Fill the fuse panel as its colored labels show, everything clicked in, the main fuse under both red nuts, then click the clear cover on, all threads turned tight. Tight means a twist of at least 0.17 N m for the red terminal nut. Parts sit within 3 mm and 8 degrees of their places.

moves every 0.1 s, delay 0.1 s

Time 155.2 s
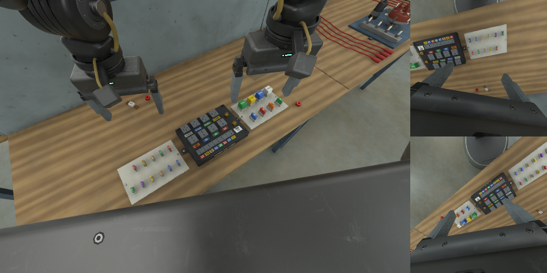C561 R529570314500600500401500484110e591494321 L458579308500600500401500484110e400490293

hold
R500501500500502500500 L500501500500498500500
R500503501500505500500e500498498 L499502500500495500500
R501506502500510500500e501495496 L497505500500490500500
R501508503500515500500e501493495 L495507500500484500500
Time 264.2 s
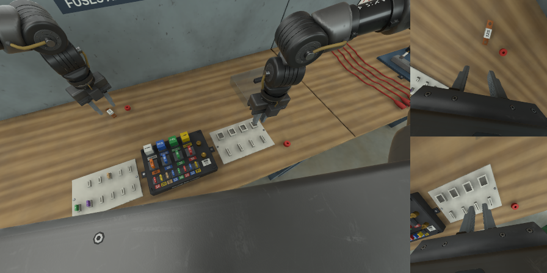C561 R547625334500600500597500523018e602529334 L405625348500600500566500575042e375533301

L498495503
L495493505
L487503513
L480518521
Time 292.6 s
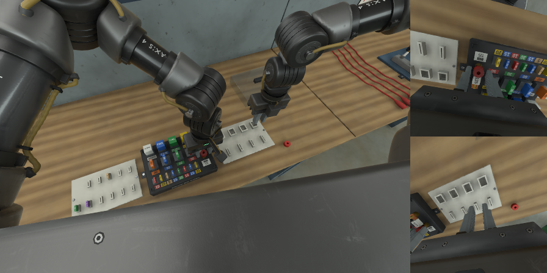C561 R547625334500600500597500523018e602529333 L497636307500600500410500456032e451527319

L500500500500443500500
L500500500500443500500
L499500500500443500500
L499500500500442500500e498508501
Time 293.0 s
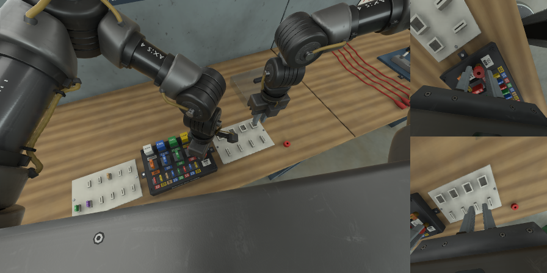C561 R547625334500600500597500523018e602530333 L497636307500600500470500405032e449532320

L500500500500443500500
L501500500500443500500
L500500499500442500500
L500500499500443501500
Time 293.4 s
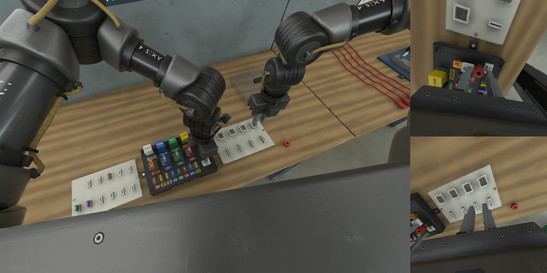C561 R547625334500600500597500523018e602530333 L497636307500600500549500413032e447535321

L499500500500442501500
L500500500500443500500e497507501
L500500500500442500500
L500500500500442500500
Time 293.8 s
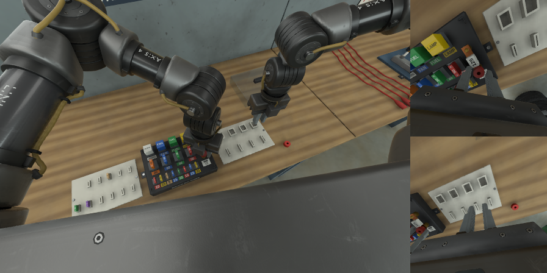C561 R547625334500600500597500523018e602529333 L497636307500600500597500477032e445539322

L500500500500443500500
L500500500500443501500e502499500
L500500499500443501500e504495499
L500500499500443500500
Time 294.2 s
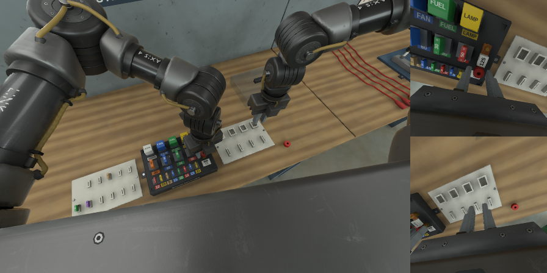C561 R547625334500600500597500523018e602530333 L498636307500600500583500555032e444542322

L500500500500443500500e497505501
L500499501500444500500e500497500
L499500500500444500500e502494499
L500500499500442500500
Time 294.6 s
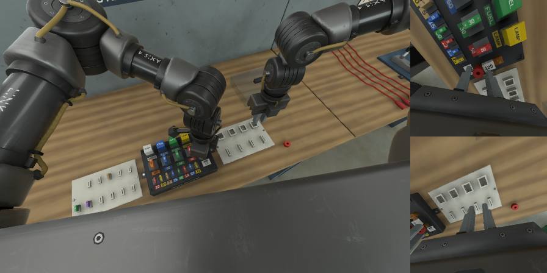C561 R547625334500600500597500523018e602529333 L498636307500600500517500599032e445541322

L500499500500443500500
L500500500500442500500e498507501
L499500500500447500500e500500500
L500500500500465500500
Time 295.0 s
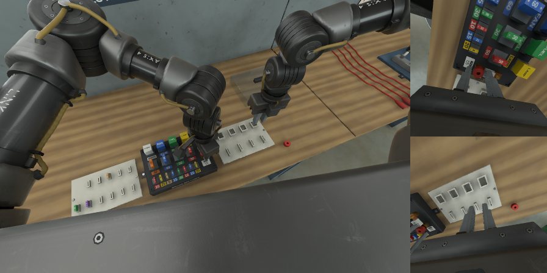C561 R547625334500600500597500523018e602529333 L497636307500600500440500580032e444543322

hold
hold
L500500499500500500468
hold
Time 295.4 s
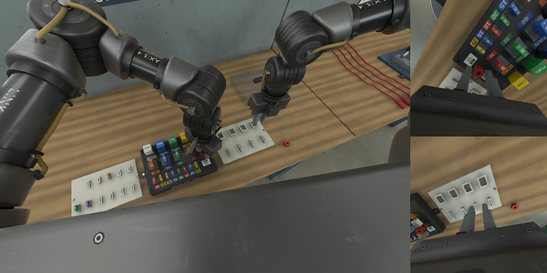C561 R547625334500600500597500523018e602529333 L497635307500600500425500566032e444543322

hold
hold
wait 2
L500500500500523500500
L500500500500545500500e503491499
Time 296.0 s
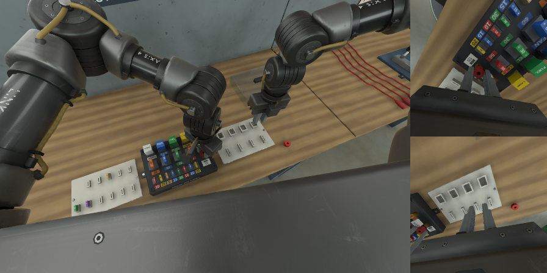C561 R547625334500600500597500523018e602529333 L497635307500600500425500566023e444543322

L500500500500557500500
L500500500500557500500
L500500500500557500500
L500500500500557500500e505489498
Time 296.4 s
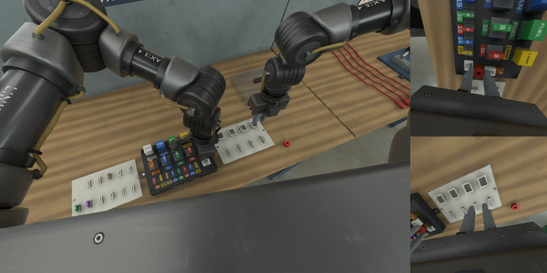C561 R547625334500600500597500523018e602530333 L497636307500600500486500599023e445540322

L500500500500558500500
L500500500500558500500
L500500500500557500500
L500500500500557500500e507490497
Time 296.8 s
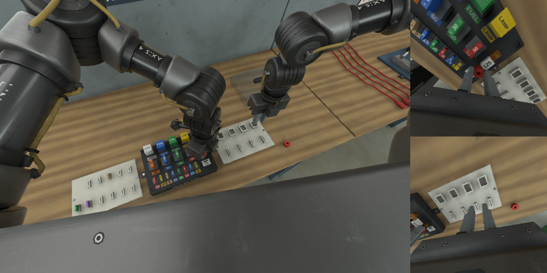C561 R547625334500600500597500523018e602529333 L497636307500600500563500578023e447536321

L500500500500557500500
L500500500500557500500
L500500500500557500500e506489497
L500500500500557500500
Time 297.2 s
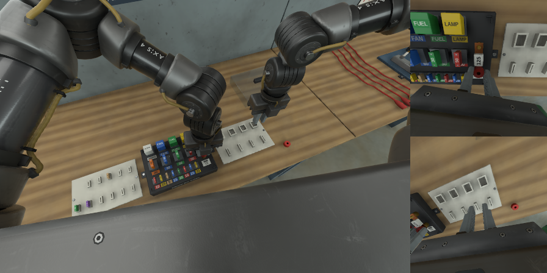C561 R547625334500600500597500523018e602529333 L497636307500600500600500507023e449532320

L500500500500557500500
L499500500500557500500e499500500
L499500500500558500500
L499500500500558500500
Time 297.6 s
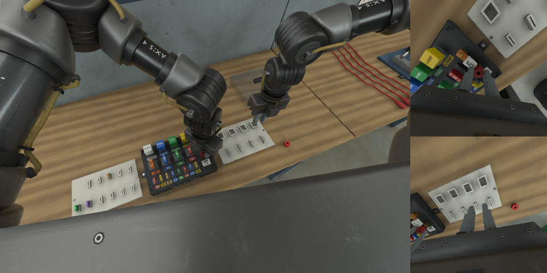C561 R547625334500600500597500523018e602529333 L497636307500600500574500433023e450529319

L499500500500557500500e501501500
L499500500500557500500e497505502
L499500500500557500500
L499500500500556500500
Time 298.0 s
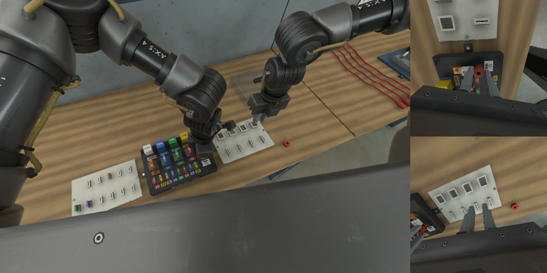C561 R547625334500600500597500523018e601529333 L497636307500600500500500400023e450529319

L499500500500557500500e497502501
L499501500500558500500
L499501500500558500500
L499501500500558500500
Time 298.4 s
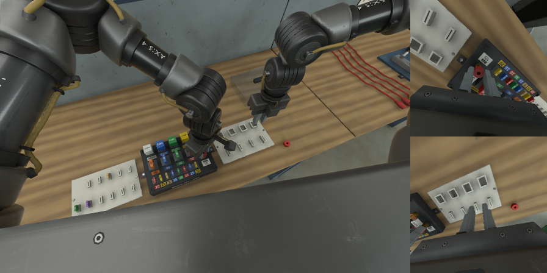C561 R547625334500600500597500523018e601529333 L497636307500600500428500431023e450529319

L499501500500557500500
L500501500500554500500
L500501500500534500500
hold
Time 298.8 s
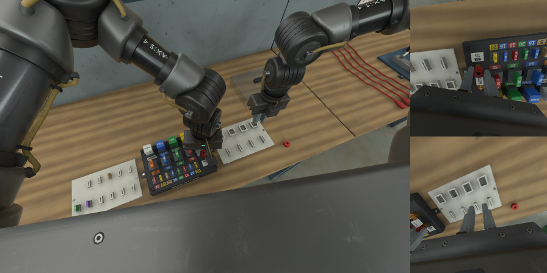C561 R547625334500600500597500523018e601529333 L497636307500600500400500504023e452526318

L500500500500502500500
hold
L500500500500500500510
L500500500500500500509
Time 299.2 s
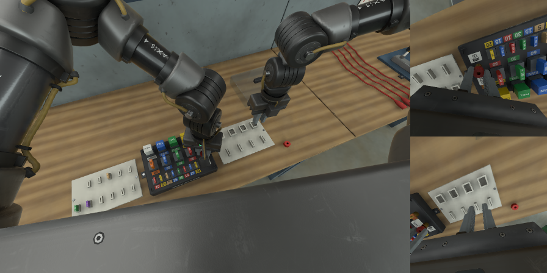C561 R547625334500600500597500523018e602529333 L497636307500600500401500516023e453525318

hold
hold
L500500500500496500500
L499500500500477500500
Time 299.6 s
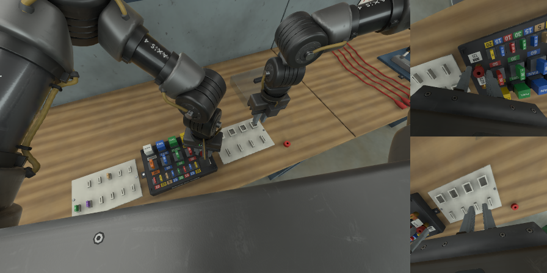C561 R547625334500600500597500523018e602529333 L497636307500600500401500516032e453525318

L499500500500456500500e496505502
L500500500500445500500
L501500499500443500500
L500500499500443500500
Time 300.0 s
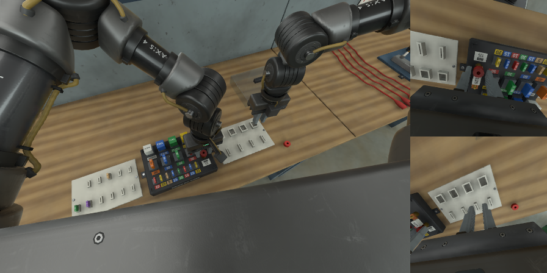C561 R547625334500600500597500523018e602529333 L497636307500600500410500456032e452527319

L500500500500443500500
L499500500500442500500
L500500500500443500500e496507502
L500500500500443500500
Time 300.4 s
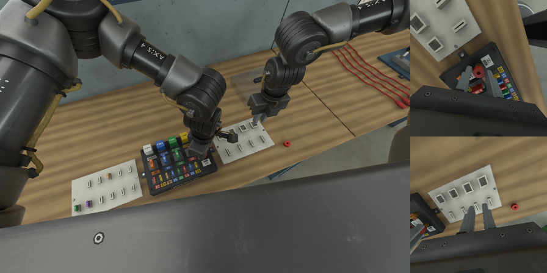C561 R547625334500600500597500523018e602529333 L497636307500600500470500405032e449532320

L500499500500443500500
L500500500500442500500
L500500500500443500500
L500500500500443500500
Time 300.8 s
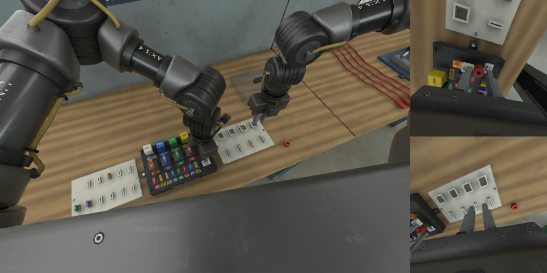C561 R547625334500600500597500523018e602529333 L497636307500600500550500413032e447536321

L500500500500443501500e499506501
L500500500500442501500
L500500499500443500500
L499500499500443500500
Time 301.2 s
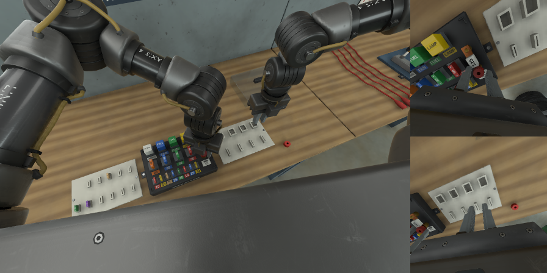C561 R547625334500600500597500523018e602529333 L497636307500600500597500477032e445539322

L500500500500443500500
L500500500500443501500e502498500
L500500500500443501500e504492499
L500499500501443500500
